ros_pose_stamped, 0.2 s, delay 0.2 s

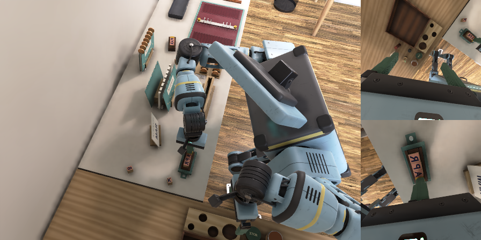R 409 33 52, 0 0 -100, 95 -31 0, 0. L 323 380 336, 0 0 -100, 0 -100 0, 110. Base. Camera 539 675 1238, -7 -55 -83, -100 5 5
right_pose: {position: {x: 0.4092, y: 0.0326, z: 0.0523}, orientation: {x: 0.808, y: 0.589, z: -0.002, w: 0.000}}
right_gripper: {position: 0.0000}
left_pose: {position: {x: 0.3226, y: 0.3802, z: 0.3360}, orientation: {x: 1.000, y: 0.000, z: 0.000, w: 0.000}}
left_gripper: {position: 0.1100}
base: {forward: 0.0000, left: 0.0000, turn_left: 0.000}

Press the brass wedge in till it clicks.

right_pose: {position: {x: 0.4093, y: 0.0328, z: 0.0348}, orientation: {x: 0.808, y: 0.589, z: -0.002, w: 0.000}}
left_pose: {position: {x: 0.3227, y: 0.3802, z: 0.3360}, orientation: {x: 1.000, y: 0.000, z: 0.000, w: 0.000}}
